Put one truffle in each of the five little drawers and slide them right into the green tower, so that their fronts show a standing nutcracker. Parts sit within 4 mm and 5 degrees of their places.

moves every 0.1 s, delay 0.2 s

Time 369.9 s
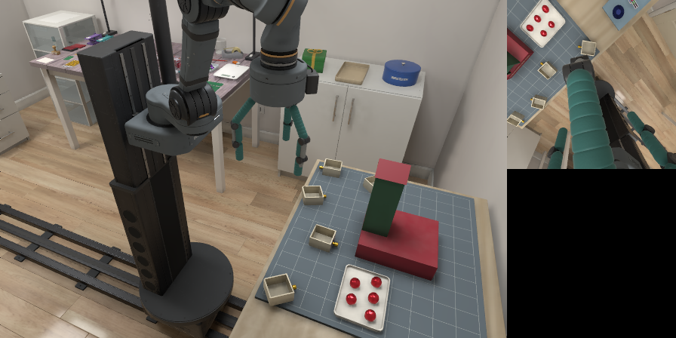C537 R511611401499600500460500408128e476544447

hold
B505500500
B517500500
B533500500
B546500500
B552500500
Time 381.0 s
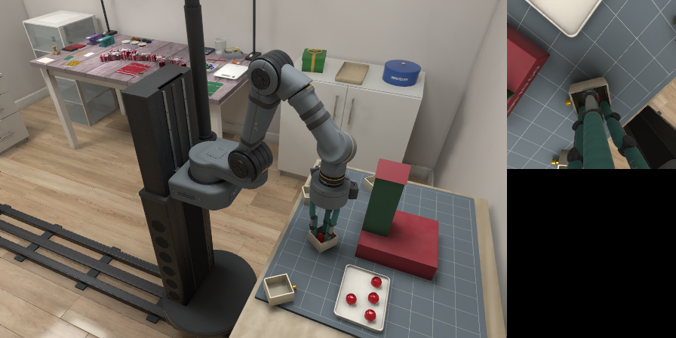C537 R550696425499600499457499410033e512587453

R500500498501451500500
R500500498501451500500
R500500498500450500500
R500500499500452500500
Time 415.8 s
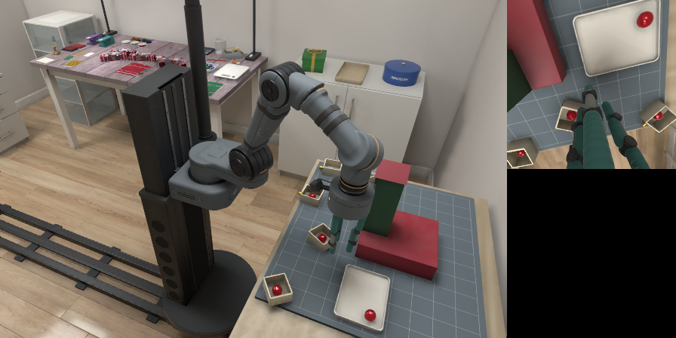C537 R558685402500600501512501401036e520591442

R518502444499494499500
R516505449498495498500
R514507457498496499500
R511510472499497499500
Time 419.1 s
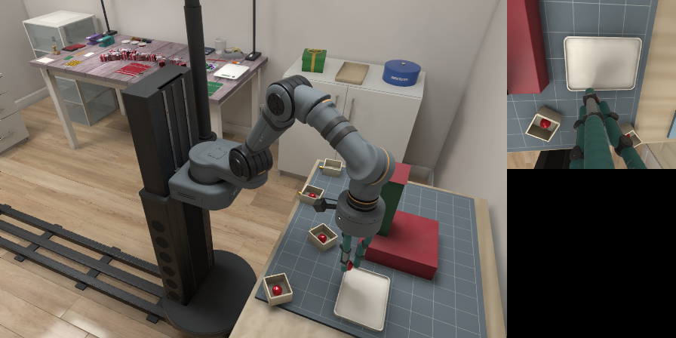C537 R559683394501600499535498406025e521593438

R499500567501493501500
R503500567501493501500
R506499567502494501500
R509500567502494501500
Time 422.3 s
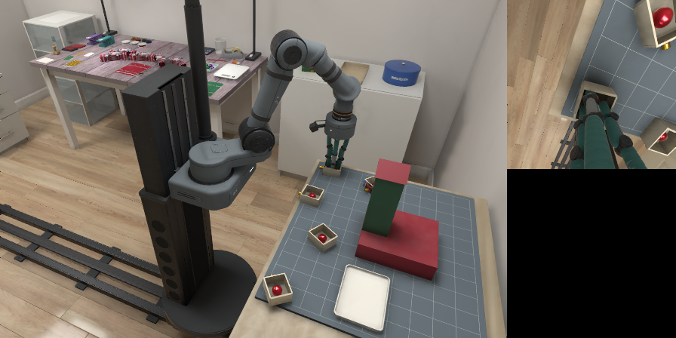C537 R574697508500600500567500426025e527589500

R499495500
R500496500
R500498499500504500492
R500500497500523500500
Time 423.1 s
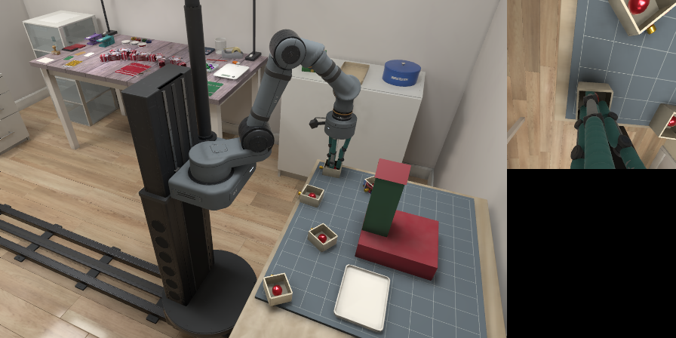C537 R574695507500600500541500409021e525589500

R499501500500500500500
hold
R500501500
hold
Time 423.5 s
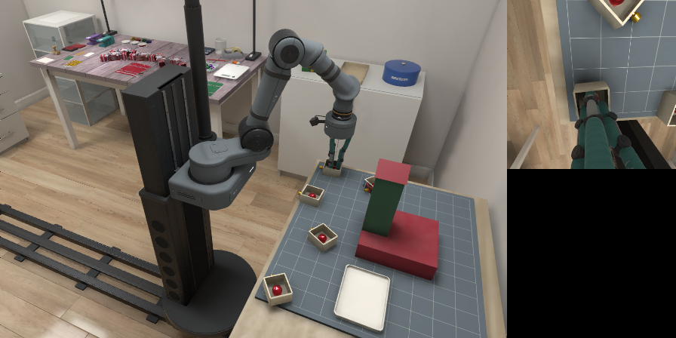C537 R574695507500600500531500405020e525589501

hold
R500493500
R500484500
R498477500499496499500
R496475501499491498540e482496502
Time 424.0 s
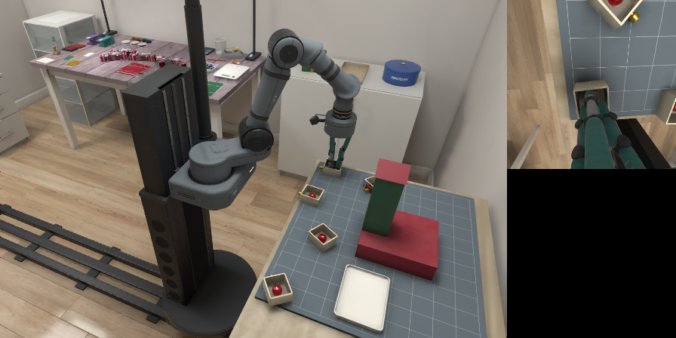C537 R574693507500600500531500405020e524588500

R492479503498479496540
R488486505495468494540
R485493505493461493540
R484497505492459493540
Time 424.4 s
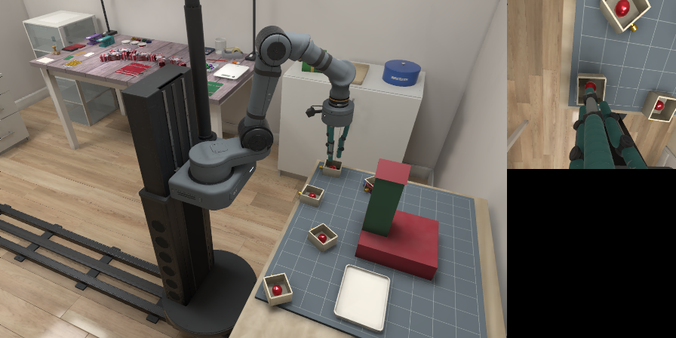C537 R571684507506600498551496414031e516586500

R485503505492463494537
R488507505493469495500
R493511503495480497500
R496512501497491499500
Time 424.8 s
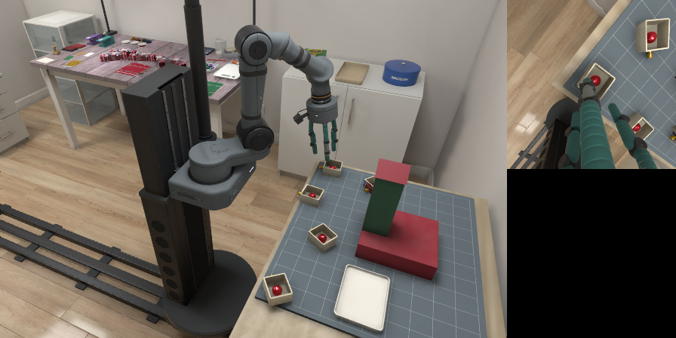C537 R565684510519598494588480457066e502585499

R499508500
R500502500500500500500
R500500500
hold
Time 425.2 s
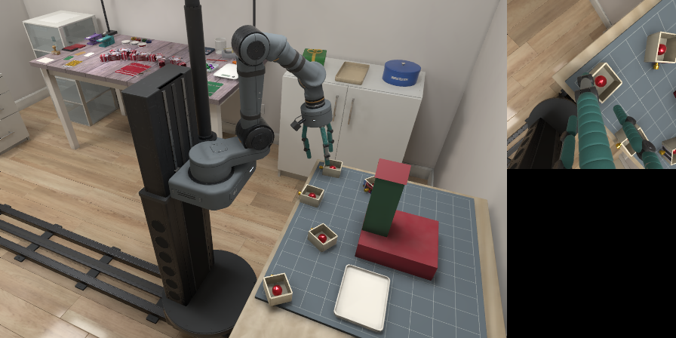C537 R563687510522597493593477470080e500585498

R500501500
R500506500
R500512500500501500500
R500517500
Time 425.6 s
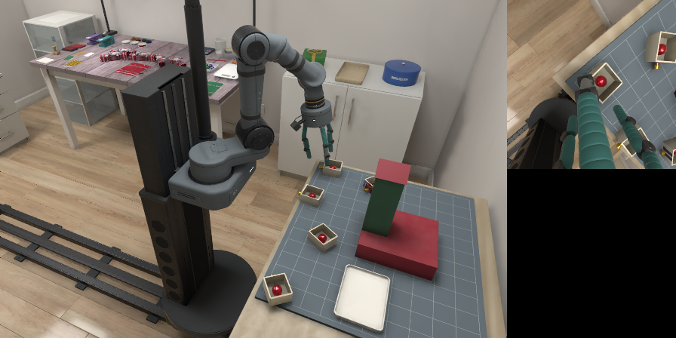C537 R563688510522597493593477470080e500585498

R500518500500501500500
R500515500
R500510500
R500505500
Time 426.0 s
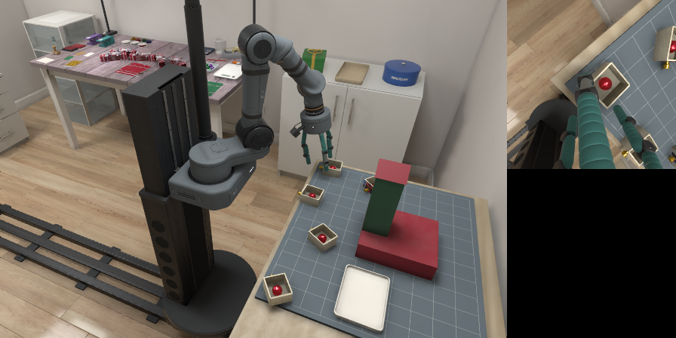C537 R563695510521597492592477469080e504585501

hold
hold
R500500500500500500485
hold
hold
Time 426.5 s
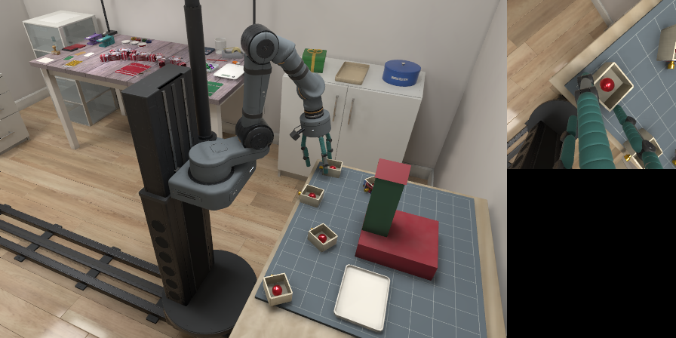C537 R563697510521597493592477469080e506585502

hold
hold
hold
R500499500
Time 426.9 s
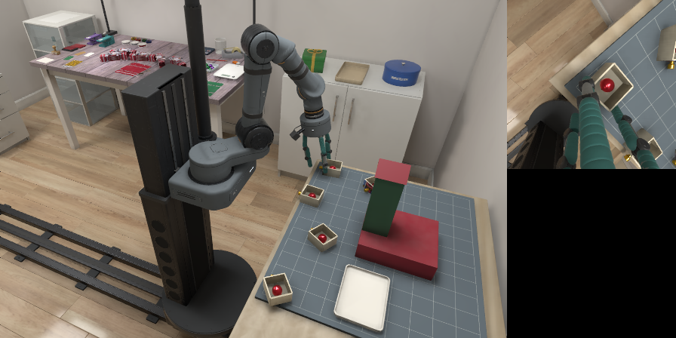C537 R563697510521597493592477469067e506585502

R500493500
R500486499
R498478493
R497472484500501500500
R495474470
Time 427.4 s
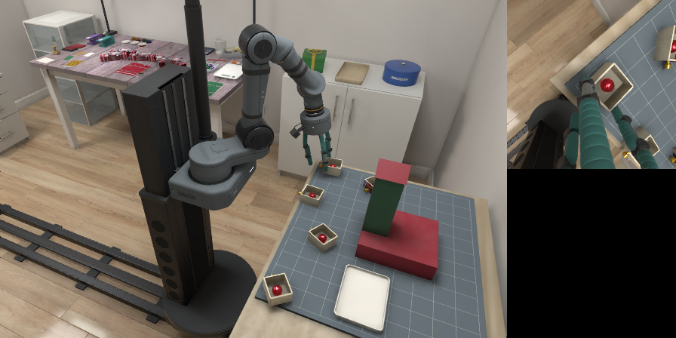C537 R563694510521597493592477469067e504585500

R493479460500501501500e476503483
R494487463500501501500e482503498
R497493474e489501517
R497496480499501500500e495500527
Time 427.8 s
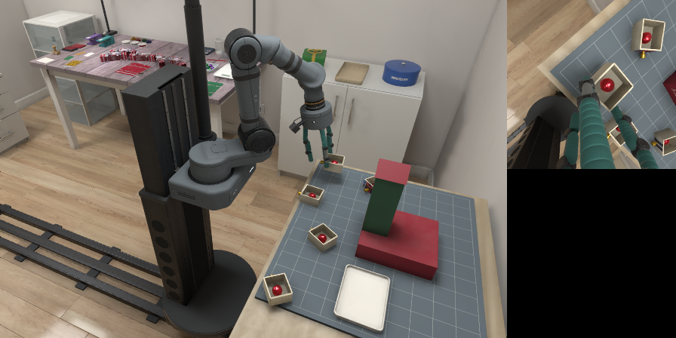C537 R561683499521597493592477468067e493586493

R496496480e497500523
R496496478499501500500e499500515
R495495469499502500500e502500512
R493493456e506500509
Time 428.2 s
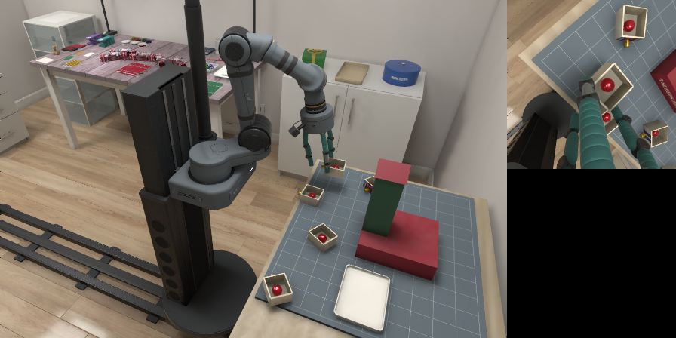C537 R559681489521598493592478467067e490587500

R490491447499502500500e511499504
R490490444499503500500e517498498
R492491444e522497493
R494492447499502501500e526497486
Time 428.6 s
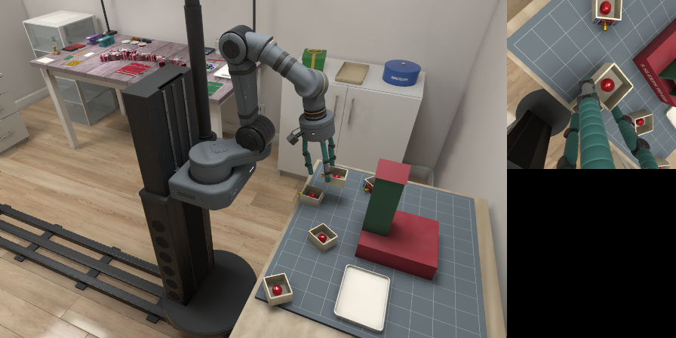C537 R556678472521597493591478465067e492587504

R500493451e525498480
R506494455498502501500e522499474
R511496467e517500477
R514498482
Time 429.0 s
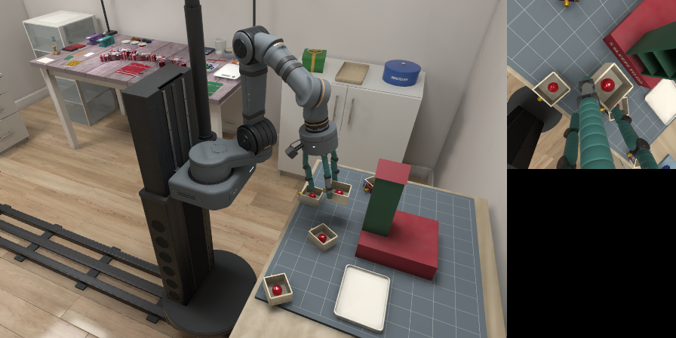C537 R554674449521598493590478462067e502585498

R511499493
R505499499499500499500
R501500500
hold
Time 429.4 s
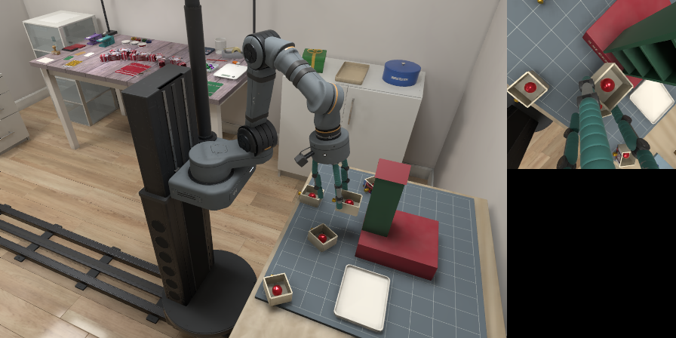C537 R559673440519598492590479461067e508585490

hold
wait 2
R500500501
hold
hold
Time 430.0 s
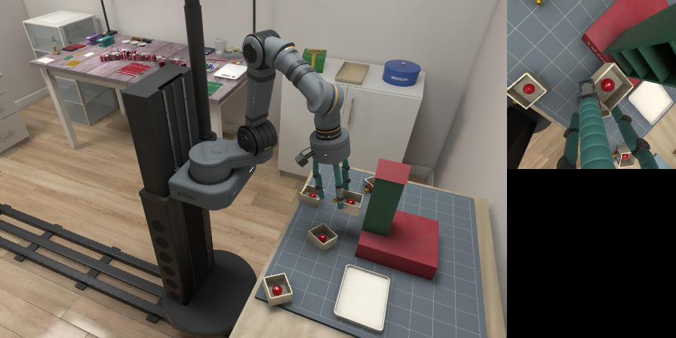C537 R559673440520597491589478461067e508585490

hold
R501500500
R504501499500499500500
R507501498
R508501496
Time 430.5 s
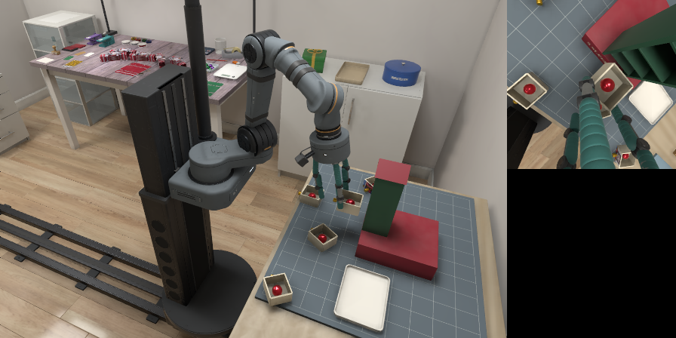C537 R560673440520597491589478461067e508585490

R508500496
R509500497500500499500
R511500496
R514499494
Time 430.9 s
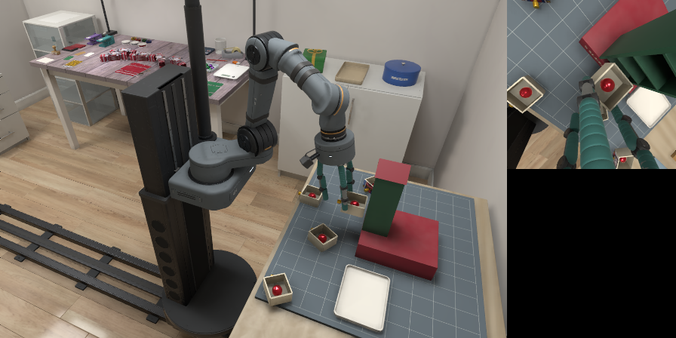C537 R563673439520598491590478462067e510586488

R516499493
R516500493
R510500496
hold
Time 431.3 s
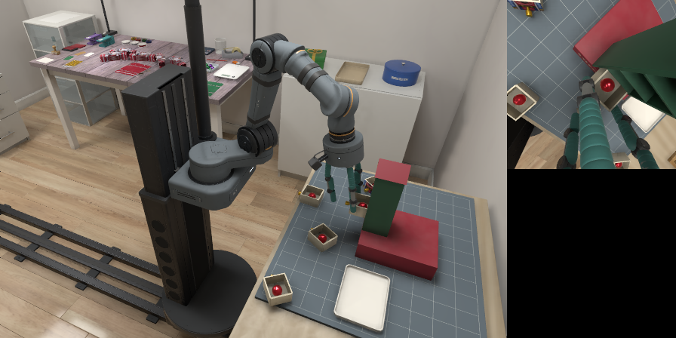C537 R568673436521597491590478462067e514586484

hold
R500500500
hold
hold
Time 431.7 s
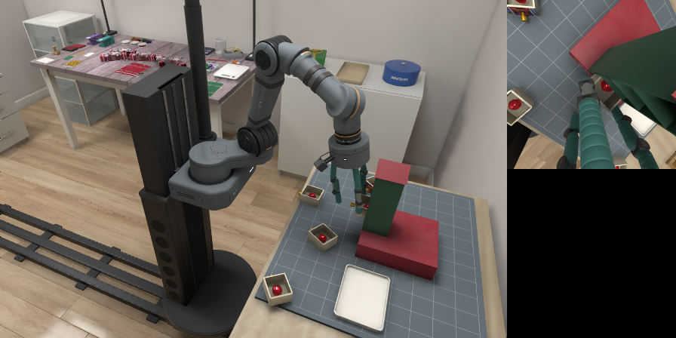C537 R571673435521597491590478462067e516587482

hold
R500499500500500500508
hold
hold
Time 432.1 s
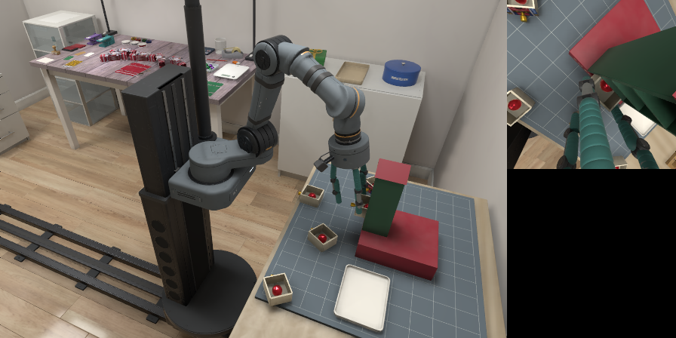C537 R571673435521597491590477462067e516587482

hold
R499500500
R494501502
R490501504
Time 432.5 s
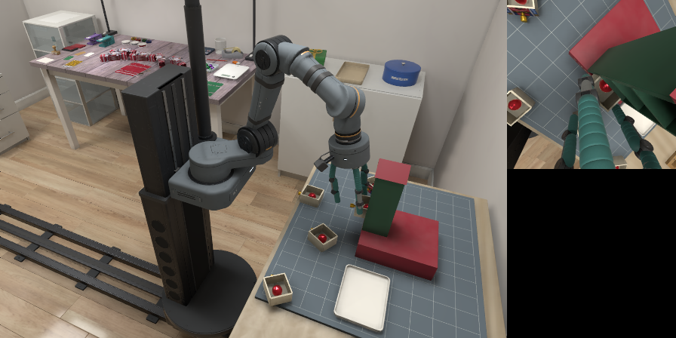C537 R571673435521597491590477462075e516587482

R488501505500500499500
R489502505499500498461
R494504503499500497500
R499505501498500496500
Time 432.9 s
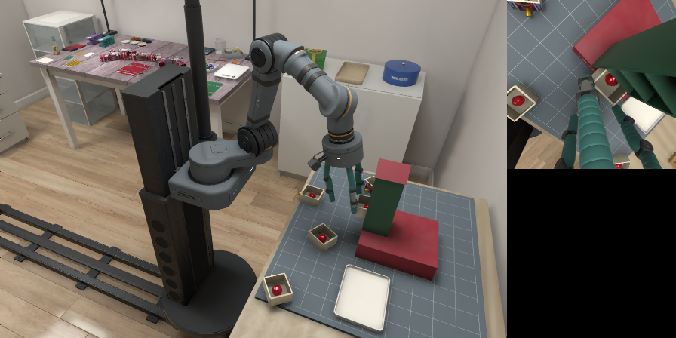C537 R567673437522597491589476462075e513586485

R501507500497500494500
R501507500497500493500
R503504498
R507501496
